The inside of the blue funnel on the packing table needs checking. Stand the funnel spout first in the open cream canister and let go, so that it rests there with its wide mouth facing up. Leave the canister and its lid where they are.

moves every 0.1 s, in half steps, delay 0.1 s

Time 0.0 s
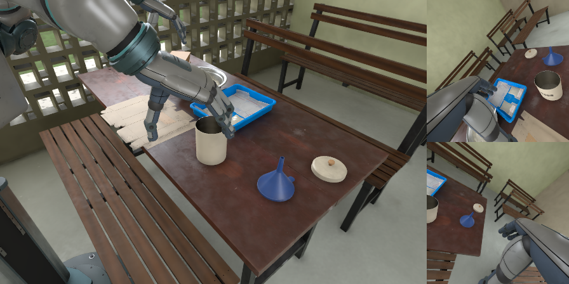C539 R493564336500600500597500525093t515490622i521603619m504605623r487605619l472601598e397487292 L467571465501600500403501475093t515510622i521397619m504395623r487394619l472398598e415486390

hold
Lm500501500
Li498500500m500515501r500508502l500502501
Li496500500m500539494r500536501l501519507
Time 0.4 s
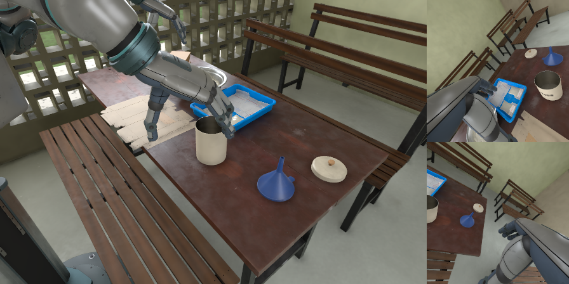C539 R493564336500600500597500525093t515490622i521603619m504605623r487605619l472601598e397487292 L467571465501600500403501475093t515510622i521397619m504396623r487395619l472399598e415486390

Li495500500m501558477r501558485l504543503
Lm502552466r503562465l508561482
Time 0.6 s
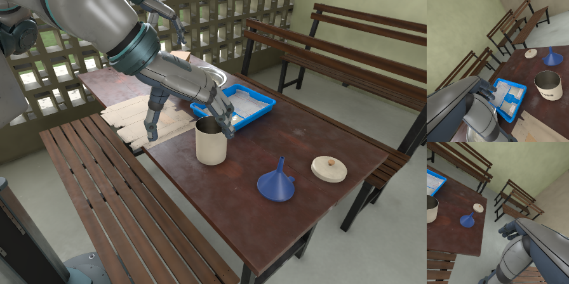C539 R493564336500600500597500525093t515490622i521603619m504605623r487605619l472601598e397487292 L467571465501600500403501475086t515510622i519397619m504421622r487416622l472409603e415486390

Lm502531470r504540462l509550468
Li499500500r503517471l507527470
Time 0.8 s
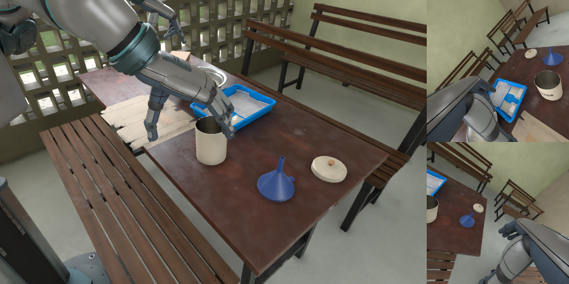C539 R493564336500600500597500525093t515490622i521603619m504605623r487605619l472601598e397487292 L467571465501600500403501475068t515510622i516397619m505457599r490459600l477452596e415486390

Lm501503493l503507486
Lt500499500i500501500l502502494
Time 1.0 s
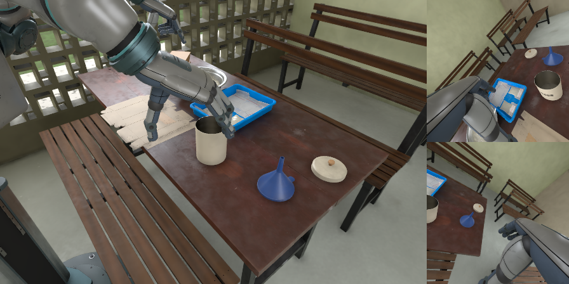C539 R493564336500600500597500525093t515490622i521603619m504605623r487605619l472601598e397487292 L467571465501600500403501475065t515510622i516397619m506463589r491468583l481467575e415486390

L510504491496498497500t500488500i499511503r500501497l501501497
L526508476493492493500
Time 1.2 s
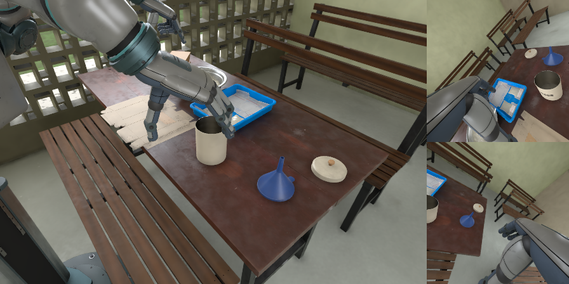C539 R493564336500600500597500525093t515490622i521603619m504605623r487605619l472601598e397487292 L467571465501600499403501475064t515509622i516398619m506463587r491468580l481467573e415486390

L547516459488486488500t500489500e500504490
L566524442483482481500t500490500i500509502e492496499
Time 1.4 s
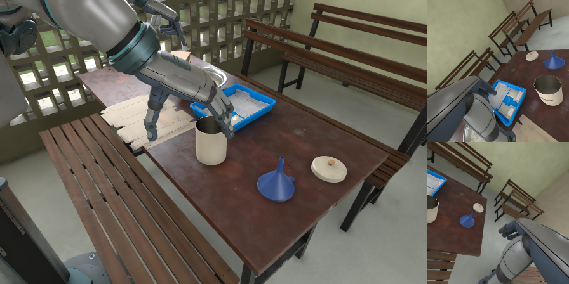C539 R493564336500600500597500525093t515490622i521603619m504605623r487605619l472601598e397487292 L471572461505600496404503471050t515500622i515406621m507463587r491469579l481468571e416487389

L576528433479480478500t500490500i501509501m500501498r500500498l501500498e493494505
L576530429477478478500t500497500i500504501m500501500r500500499l501500500e497496508
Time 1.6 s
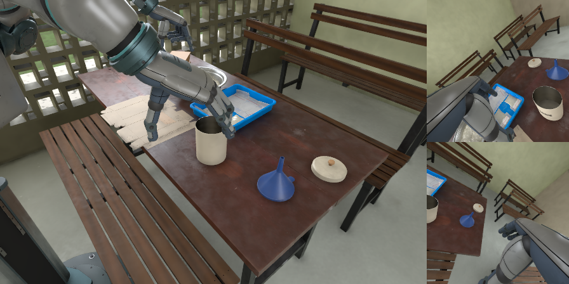C539 R493564336500600500597500525093t515490622i521603619m504605623r487605619l472601598e397487292 L479575454512599489407508464043t515495622i515410622m507463587r491469579l481468571e415487388

L576530429477478478500t500499500i500502500e501496516
L576534429478478476500m500500501e515506510
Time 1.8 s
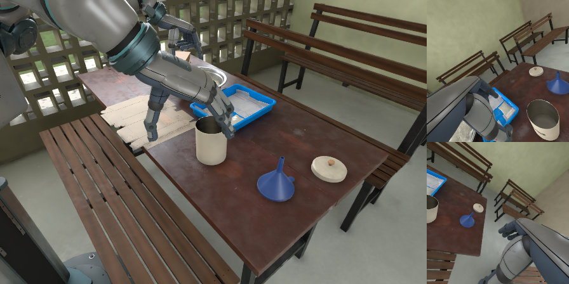C539 R493564336500600500597500525093t515490622i521603619m504605623r487605619l472601598e397487292 L488578446521596482411512456038t515492622i515414623m507464586r491469578l482468570e415486389

L576536431478480476500i500503501e528516501
L578538430477480478500t500499500i499500500e537524494
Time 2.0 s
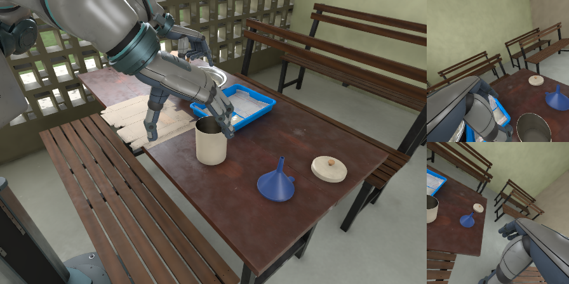C539 R493564336500600500597500525093t515490622i521603619m504605623r487605619l472601598e397487292 L496582438531592476416515448038t515492622i515414622m507464587r491469578l482468571e416486390

L578540430477478478500i500499500e543532487
L576542429477478478500i500499500e546540481
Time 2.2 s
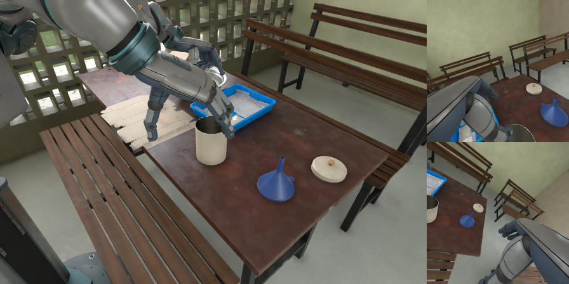C539 R493564336500600500597500525093t515490622i521603619m504605623r487605619l472601598e397487292 L505586430540587471421516440037t515492622i515415623m507464587r491469578l482468571e420489390

L574544431478478476500e548546481
L572548431478478476500e549552484
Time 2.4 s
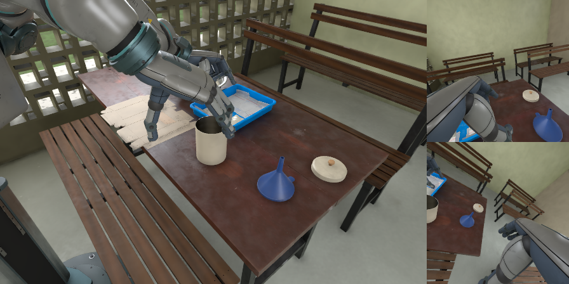C539 R493564336500600500597500525093t515490622i521603619m504605623r487605619l472601598e397487292 L514590423549581467428517433037t515491622i515414623m507464587r491469578l482468571e425493388

L572554433479478478500e551558486
L572558433477478478500e554564495
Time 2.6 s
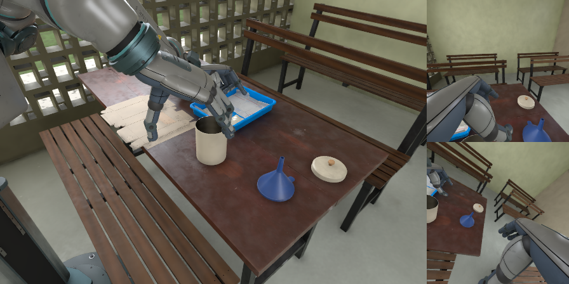C539 R493564336500600500597500525093t515490622i521603619m504605623r487605619l472601598e397487292 L522595415559573465435517426037t515491622i515414623m507464587r491469578l482468571e430498387

L568562434477480478500e556570505
L565568436478478476500e557580509
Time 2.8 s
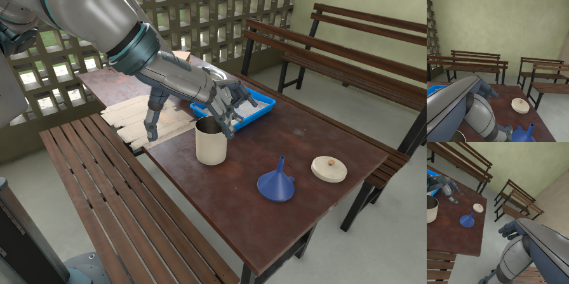C539 R493564336500600500597500525093t515490622i521603619m504605623r487605619l472601598e397487292 L530602408567565464443515419037t515491622i515414623m507464587r491469578l482468571e436505386

L560578441478478476500e554596503
L553588446478478476500e550610506
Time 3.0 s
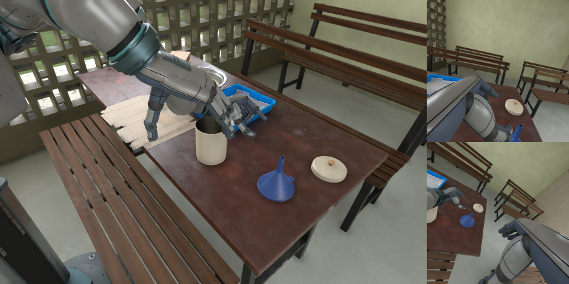C539 R493564336500600500597500525093t515490622i521603619m504605623r487605619l472601598e397487292 L537609401575556465451512414037t515491622i515414623m507464587r491469578l482468571e442513387

L542590456477478478500e540616504
L529590468477478478500
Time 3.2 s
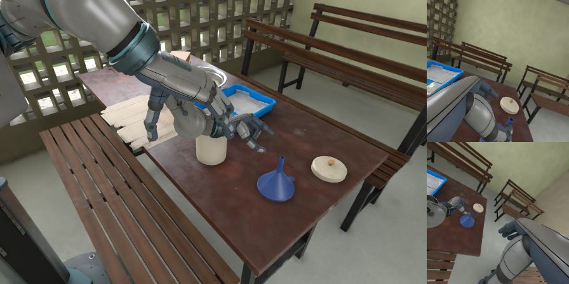C539 R493564336500600500597500525093t515490622i521603619m504605623r487605619l472601598e397487292 L542618396582547467459508409037t515491622i515414623m507464587r491469578l482468571e447525388

L515576482481482481500
L503558492486486486500
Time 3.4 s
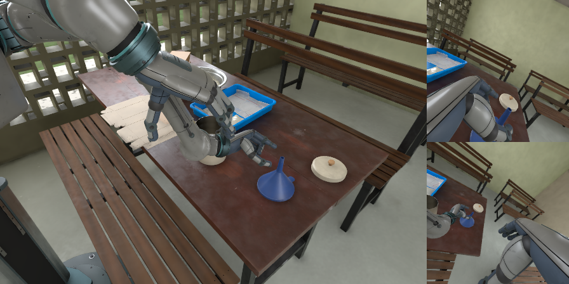C539 R493564336500600500597500525093t515490622i521603619m504605623r487605619l472601598e397487292 L545628393588538470467503406037t515491622i515414623m507464587r491469578l482468571e450537388

L500532498491490490500
L500514498497496495500
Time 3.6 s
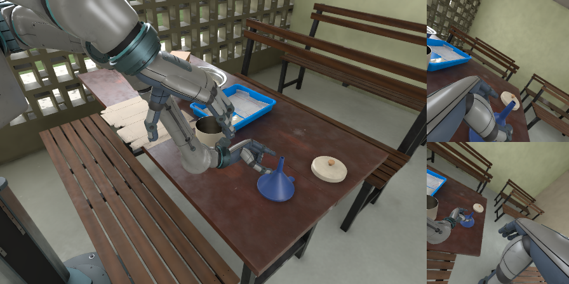C539 R493564336500600500597500525093t515490622i521603619m504605623r487605619l472601598e397487292 L545633393591533473471501404037t515491622i515414623m507464587r491469578l482468571e451546388

L500504500498500498500
hold
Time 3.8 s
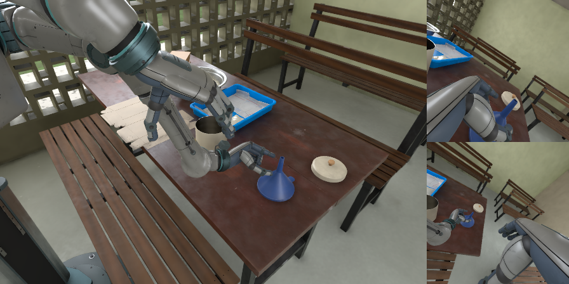C539 R493564336500600500597500525093t515490622i521603619m504605623r487605619l472601598e397487292 L545634393591531474472500404037t515491622i515414623m507464587r491469578l482468571e451549388

hold
L500500500
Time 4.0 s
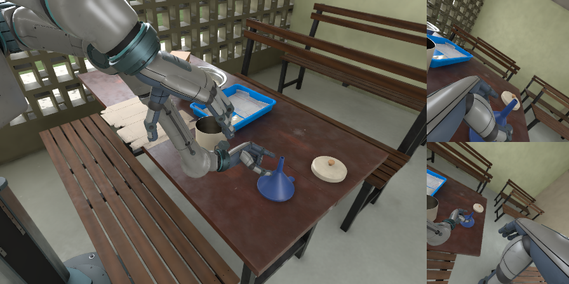C539 R493564336500600500597500525093t515490622i521603619m504605623r487605619l472601598e397487292 L545634393591531473472500404037t515491622i515414623m507464587r491469578l482468571e451549388

Li500502500
L504502499t500489499i500513500
L511508498t500489500i500511500
L519512495i500513500
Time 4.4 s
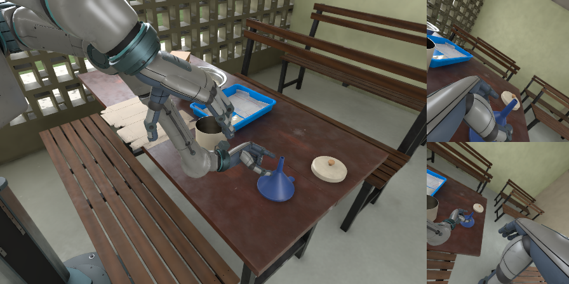C539 R493564336500600500597500525093t515490622i521603619m504605623r487605619l472601598e397487292 L546634392591531473472500404033t515489622i515418623m507464587r491469578l482468571e451550388

L525512494t500495500i500511500
L525512494t500497500i500511500
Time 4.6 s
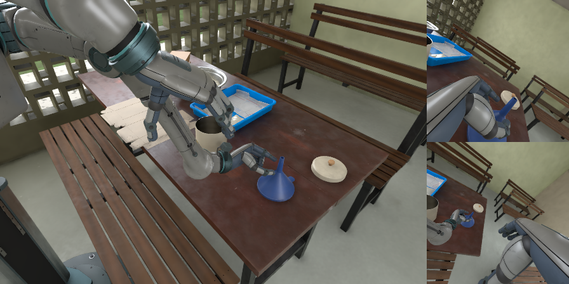C539 R493564336500600500597500525093t515490622i521603619m504605623r487605619l472601598e397487292 L548635392591531473472500404021t515481622i515426623m507464587r491469578l482468571e451552388

L519508495t500496500i501511499
L511504496t500494500i501506499
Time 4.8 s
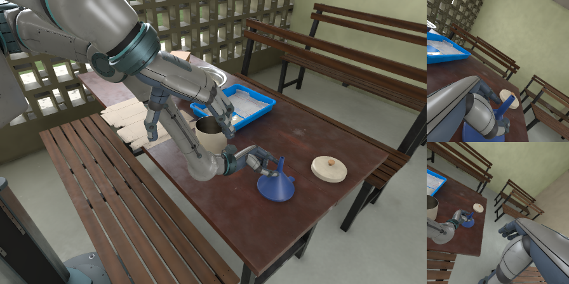C539 R493564336500600500597500525093t515490622i521603619m504605623r487605619l472601598e397487292 L550637392591531473472500404015t515479622i515433623m507464587r491469578l482468571e451556389

Lt500489500i501504499
Lt500488500i501503500
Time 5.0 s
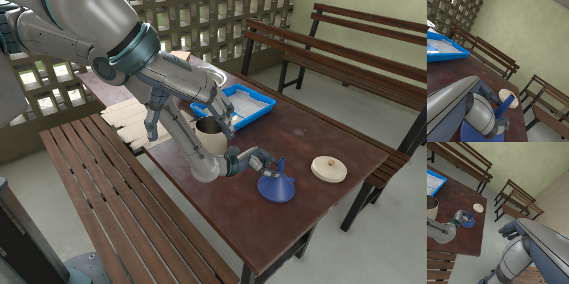C539 R493564336500600500597500525093t515490622i521603619m504605623r487605619l472601598e397487292 L552637391591531473472500404010t515477622i516439622m507464587r491469578l482468571e451557390

Lt500493500i500501500
L502500500t500499498i500505499m500500498r500500499l501500499
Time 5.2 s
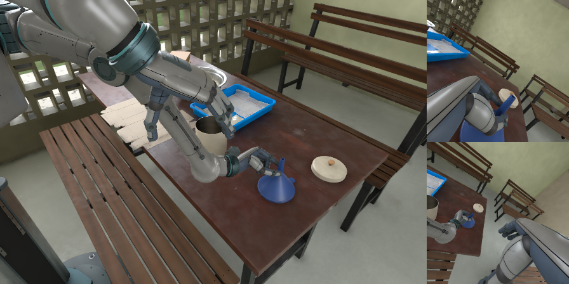C539 R493564336500600500597500525093t515490622i521603619m504605623r487605619l472601598e397487292 L552637391591531473472500404003t515470623i516440622m507464587r491469578l482468571e451557390

Lt500496497i501511497m500502496r500501496l501501497
L500500500t501492496i502513496m500502496l502501496
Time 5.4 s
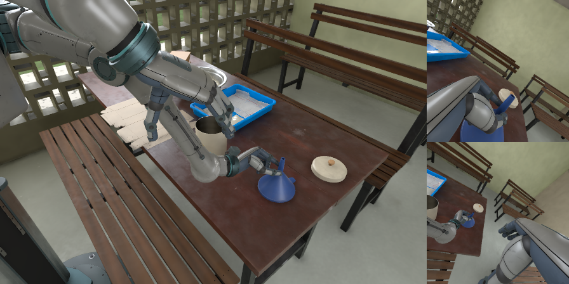C539 R493564336500600500597500525093t515490622i521603619m504605623r487605619l472601598e397487292 L552637391591531473472500404002t515469623i516439622m507464587r491469578l482468571e451557390

Lt501492497i501509498m500502496r500501496l502501496
Lt501490498i501508498m500502496r500501496l502500496
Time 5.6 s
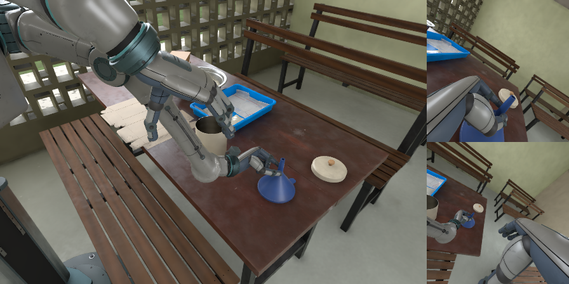C539 R493564336500600500597500525093t515490622i521603619m504605623r487605619l472601598e397487292 L552637391591531473472500404002t515471622i516442621m507465585r491469576l482469569e451557390

Lt501491498m500502496r500501496l502501496
Lm500501496r500501496l501501496
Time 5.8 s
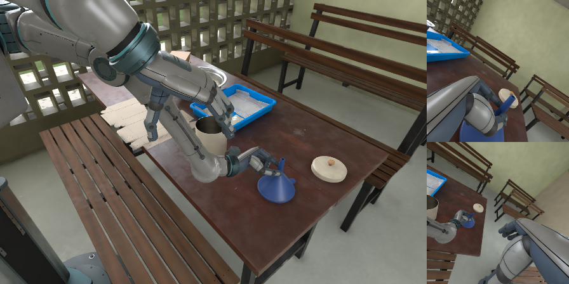C539 R493564336500600500597500525093t515490622i521603619m504605623r487605619l472601598e397487292 L552637391591531473472500404001t515470621i516442621m507466582r492470574l483469566e451557390

Li501507498m500501496r500501496l501501496
Li501506498m500501496r500501496
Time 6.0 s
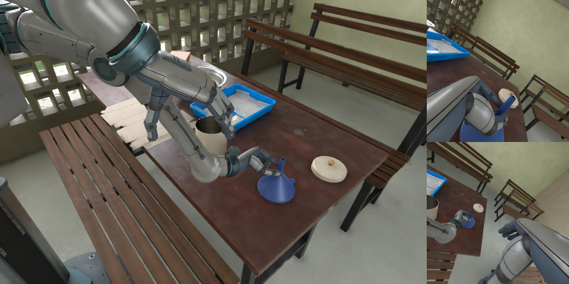C539 R493564336500600500597500525093t515490622i521603619m504605623r487605619l472601598e397487292 L552637391591531473472500404001t515471622i516443621m507467579r492470572l484470563e451557390

Rt500501500i500499500m500499500r500499500l500499500 Lt501492498m500501496r500501496
R503500507t500512500i500489503m500488500r500488500l500492504 L500492500m500500497r500501496l500499499
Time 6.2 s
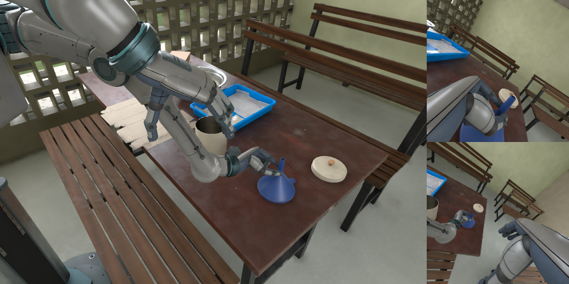C539 R493564336500600500597500525093t515490622i521603619m504605623r487605619l472601598e397487292 L552637391591531473472500404000t515471622i516442621m507468577r492471570l484470560e451557390

R509502518500498500500 L500476500m500500497
R515502531500496500500t500511500i500492502m500489500r500489500 L498458500500504500500m500499498r500500497
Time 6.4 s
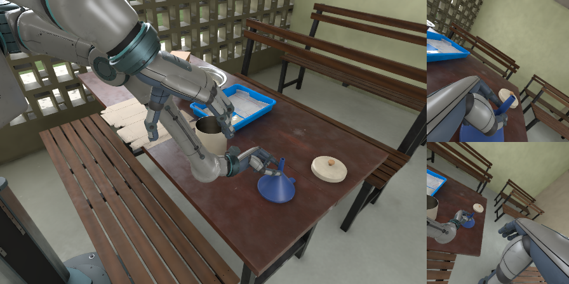C539 R493564336500600500597500525093t515493622i521601620m504602623r487602620l472599599e397487292 L552637391591531473472500404000t515470622i516442621m507468575r492472568l484470559e451557390

R522504542500494500500t500511500i500492502m500489500r500490499l501495502 L496442501500512500500m500499498
R526504549500494500500t500503500i500491501m500499500r500492500l501493503 L493434503500520500500r500499498
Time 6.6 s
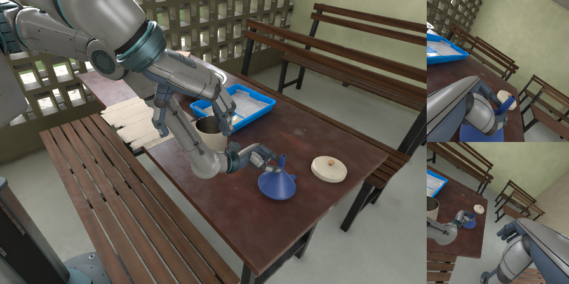C539 R495564340500600500597500526077t515501622i521593622m504594623r488594620l472594602e399487294 L552632391591531472471500404000t515470622i516442621m507468573r492472567l483470559e451552389

R528504551500494500500t500506500i500489501m500500499 L491430503500528500500
R526504549500494498500t500501500i500497500m500497500r500498500l500500501 L488434502500534500500e491422507
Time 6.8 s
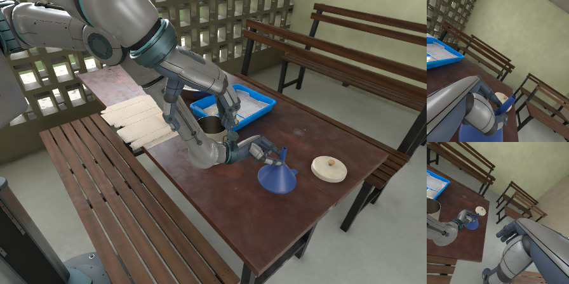C539 R498564345499600500596501528067t515507622i521588623m504589623r488588619l472591603e403489297 L551625391589531466464500407001t515470622i516442621m507467572r492472567l483470559e451543390

R526506551500494498500l500498501 L484434501500536500500
R526508549500496500500t500501500i500502500m500495500 L476440496500534500500
